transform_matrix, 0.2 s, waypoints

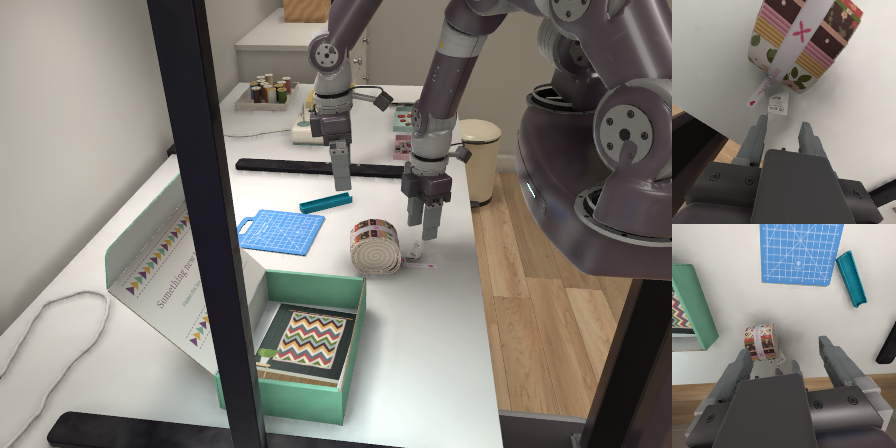R 444 -143 911, -10 -1 -100, 13 -99 0, 94. L 291 -147 796, 3 1 -100, 51 -86 0, 46. Camera 318 764 1362, 13 -84 -53, -99 -14 -2
right matrix: 0.987 0.133 -0.095 0.444 0.132 -0.991 -0.010 -0.143 -0.096 -0.002 -0.995 0.911; gripper: 0.094
left matrix: 0.858 0.513 0.029 0.291 0.513 -0.858 0.012 -0.147 0.031 0.004 -1.000 0.796; gripper: 0.046

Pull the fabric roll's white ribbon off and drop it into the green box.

right matrix: 0.987 0.133 -0.095 0.444 0.132 -0.991 -0.011 -0.143 -0.096 -0.001 -0.995 0.911
left matrix: 0.921 0.389 0.021 0.285 0.389 -0.921 0.009 -0.136 0.023 0.000 -1.000 0.799
